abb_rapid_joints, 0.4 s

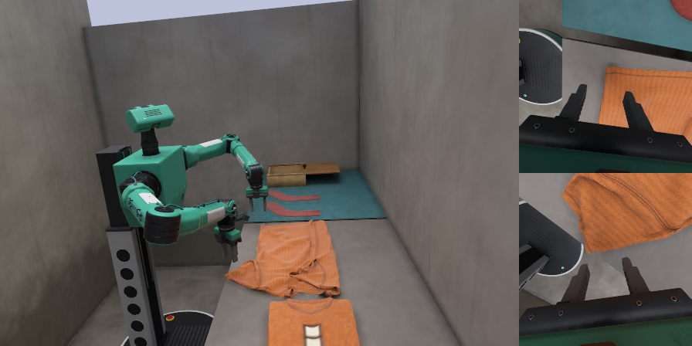R joints 95 58 -110 133 81 -77 25, 413 -238 108, 0 0 -100, 77 -64 0, 50. L joints 93 58 -107 122 -97 77 -26, 477 263 106, 1 0 -100, 100 0 1, 56. Torso joints 634. Base. Camera 722 -1559 840, -12 95 -28, 99 10 -8
T_ROB_R: MoveAbsJ [94.5,58.2,-109.6,132.6,80.6,-76.7,24.7], vmax, fine, tool0;
T_ROB_R: g_MoveTo 50.0;
T_ROB_L: MoveAbsJ [93.0,58.1,-106.8,122.0,-97.0,76.8,-25.6], vmax, fine, tool0;
T_ROB_L: g_MoveTo 55.6;
Set_torso [633.9];
Set_base [0.0,0.0,0.0];

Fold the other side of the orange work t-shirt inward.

T_ROB_R: MoveAbsJ [94.3,57.8,-111.0,132.3,79.3,-75.7,10.4], vmax, fine, tool0;
T_ROB_L: MoveAbsJ [92.0,57.9,-107.2,121.6,-98.0,75.9,-25.6], vmax, fine, tool0;
Set_torso [636.6];
